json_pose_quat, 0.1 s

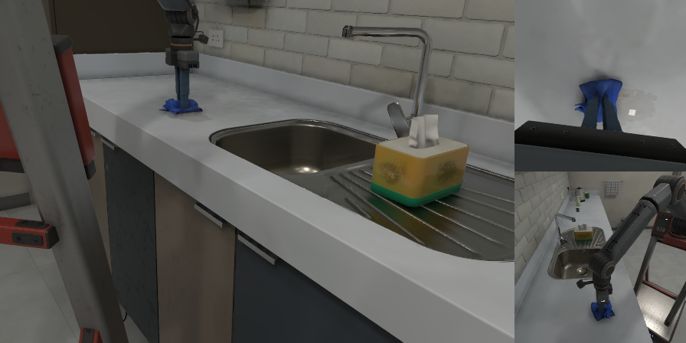R 757 -116 881, 0 -1 -100, -71 -71 1, 10. Camera -623 -524 1193, 93 11 -35, 13 -99 5
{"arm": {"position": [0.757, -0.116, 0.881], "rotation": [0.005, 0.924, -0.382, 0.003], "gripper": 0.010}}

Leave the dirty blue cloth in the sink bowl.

{"arm": {"position": [0.736, -0.116, 0.878], "rotation": [0.003, 0.925, -0.380, 0.000], "gripper": 0.006}}
